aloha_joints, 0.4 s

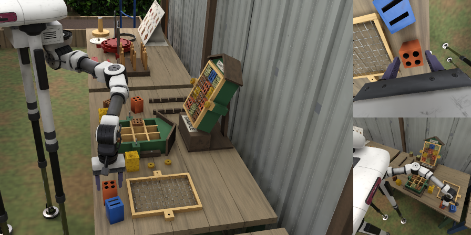R joints 64 92 101 62 83 82 -18, 193 -647 833, 0 1 -100, -96 29 0, 67. Torso joints 619. Base. Camera -198 -1605 1730, 49 71 -51, 84 -54 6
[1.109, 1.606, 1.756, 1.090, 1.452, 1.432, -0.320, 0.61, 0.619, 0.000, 0.000, 0.000]

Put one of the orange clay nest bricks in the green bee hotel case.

[1.106, 1.604, 1.754, 1.094, 1.452, 1.427, -0.320, 0.37, 0.619, 0.000, 0.000, 0.000]
